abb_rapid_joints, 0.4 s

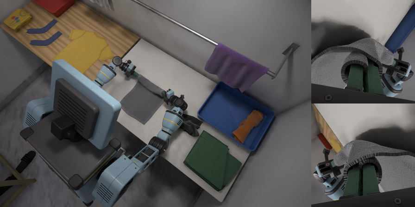R joints 63 4 -14 56 71 -77 -151, 623 -48 71, 13 87 -48, -33 -42 -85, 3. L joints 62 13 -8 56 75 -84 -156, 622 160 68, 16 -86 -49, 34 -42 84, 4. Torso joints 447. Base. Camera 211 -382 1267, 25 25 -94, 62 -79 -5
T_ROB_R: MoveAbsJ [62.7,4.4,-14.1,56.4,71.2,-77.5,-151.1], vmax, fine, tool0;
T_ROB_R: g_MoveTo 2.7;
T_ROB_L: MoveAbsJ [61.6,13.5,-8.2,56.2,75.2,-84.1,-155.8], vmax, fine, tool0;
T_ROB_L: g_MoveTo 3.5;
Set_torso [446.6];
Set_base [0.0,0.0,0.0];

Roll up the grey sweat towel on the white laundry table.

T_ROB_R: MoveAbsJ [69.0,2.0,-14.2,40.1,70.2,-72.5,-158.0], vmax, fine, tool0;
T_ROB_R: g_MoveTo 0.0;
T_ROB_L: MoveAbsJ [68.9,11.1,-9.3,38.9,73.4,-79.6,-163.5], vmax, fine, tool0;
T_ROB_L: g_MoveTo 5.4;
